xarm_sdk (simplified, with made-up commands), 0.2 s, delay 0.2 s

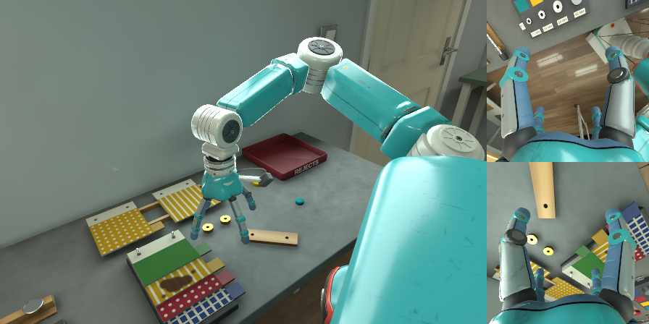R 412 -132 85, 0 0 -100, 43 90 0, 126, tips 0 -73 123, 73 0 123, 0 73 123, -73 0 123. L 429 358 320, 0 0 -100, 0 -100 0, 126, tips 0 73 123, 73 0 123, 0 -73 123, -73 0 123. Base. Camera 118 292 519, 43 -75 -50, -88 -48 -4
right.set_servo_cartesian([412.5, -131.6, 85.2, 179.9, 0.2, 154.6])
right.set_gripper_position(850)
right.move_thumb(0.0, -72.8, 122.8)
right.move_index(73.0, 0.0, 123.0)
right.move_middle(0.0, 73.0, 123.4)
right.move_ring(-73.0, 0.0, 123.5)
left.set_servo_cartesian([428.6, 357.8, 320.2, -179.9, 0.1, 0.0])
left.set_gripper_position(850)
left.move_thumb(0.0, 72.7, 123.1)
left.move_index(72.8, 0.0, 123.1)
left.move_middle(0.0, -72.8, 123.1)
left.move_ring(-72.8, 0.0, 123.1)
base.move(0.0, 0.0, 0.0)

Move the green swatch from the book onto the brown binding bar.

right.set_servo_cartesian([478.5, -65.0, 85.2, 179.7, 0.4, 154.6])
right.move_thumb(0.0, -72.7, 122.6)
right.move_index(73.4, 0.0, 123.2)
right.move_middle(0.0, 72.8, 123.5)
right.move_ring(-72.3, 0.0, 123.4)
left.set_servo_cartesian([428.7, 357.9, 320.2, -179.9, 0.1, 0.0])
